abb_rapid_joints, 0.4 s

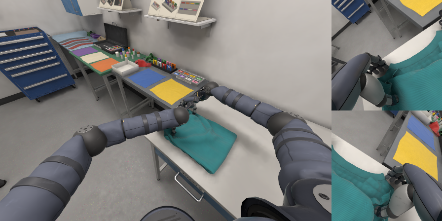R joints 60 49 -66 75 83 -54 -13, 622 -287 839, -11 3 -99, 84 54 -7, 71, tips 15 3 124, 21 89 125, 4 89 125, -13 90 122, -28 92 108. L joints 70 -9 -91 75 40 -98 117, 513 -128 840, -4 -11 -99, -84 -54 9, 67, tips 15 -5 124, 21 -88 125, 4 -88 125, -13 -89 122, -27 -89 109. Torso joints 678. Base. Head -14 45. Camera 129 -19 1392, 69 -17 -71, -24 -97 0
T_ROB_R: MoveAbsJ [60.1,49.4,-66.5,75.4,83.3,-53.8,-12.5], vmax, fine, tool0;
T_ROB_R: g_MoveTo 71.2;
T_ROB_R: Set_thumb [15.2,3.2,123.8];
T_ROB_R: Set_index [21.2,89.4,125.4];
T_ROB_R: Set_middle [4.1,89.5,125.1];
T_ROB_R: Set_ring [-12.5,90.1,121.9];
T_ROB_R: Set_little [-27.8,91.9,108.3];
T_ROB_L: MoveAbsJ [69.6,-8.7,-90.7,74.5,39.8,-98.0,116.8], vmax, fine, tool0;
T_ROB_L: g_MoveTo 67.4;
T_ROB_L: Set_thumb [14.9,-5.4,124.4];
T_ROB_L: Set_index [21.3,-87.6,125.2];
T_ROB_L: Set_middle [4.0,-88.0,125.1];
T_ROB_L: Set_ring [-12.7,-88.6,121.6];
T_ROB_L: Set_little [-27.0,-89.0,109.3];
Set_torso [677.9];
Set_base [0.0,0.0,0.0];
Set_head [-13.9,45.1];

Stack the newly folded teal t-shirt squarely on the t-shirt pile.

T_ROB_R: MoveAbsJ [59.8,49.9,-66.4,75.8,83.4,-53.7,-12.6], vmax, fine, tool0;
T_ROB_R: g_MoveTo 36.5;
T_ROB_R: Set_thumb [16.8,35.4,120.7];
T_ROB_R: Set_index [20.6,74.2,124.9];
T_ROB_R: Set_middle [4.1,81.0,124.6];
T_ROB_R: Set_ring [-12.5,84.1,121.9];
T_ROB_R: Set_little [-27.8,85.9,109.3];
T_ROB_L: MoveAbsJ [69.5,-8.9,-90.6,74.2,40.1,-98.1,116.5], vmax, fine, tool0;
T_ROB_L: g_MoveTo 23.2;
T_ROB_L: Set_thumb [17.4,-43.8,116.9];
T_ROB_L: Set_index [20.2,-66.4,123.3];
T_ROB_L: Set_middle [4.0,-76.4,123.6];
T_ROB_L: Set_ring [-12.7,-80.6,121.6];
T_ROB_L: Set_little [-27.0,-82.9,109.3];
Set_base [-0.1,0.0,0.0];
